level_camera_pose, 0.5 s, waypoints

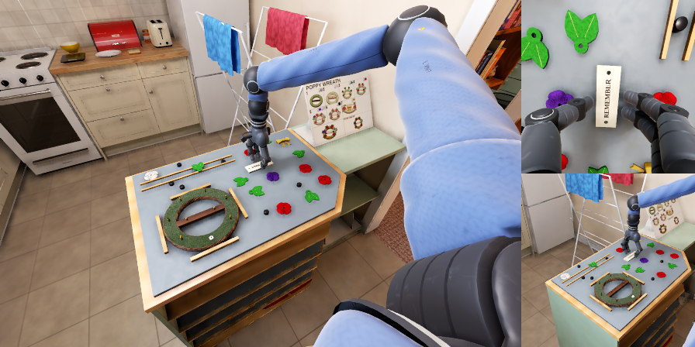R -8 634 772, 0 100 1, -48 0 88, 48, tips 0 -35 176, 15 35 178, -15 35 178. Base. Camera 681, 0 68 73, 100 0 0
R498659443500600501452500588048t500500500i500500500m500500500 B500500500

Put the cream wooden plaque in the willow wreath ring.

R498663443500600501452499588048
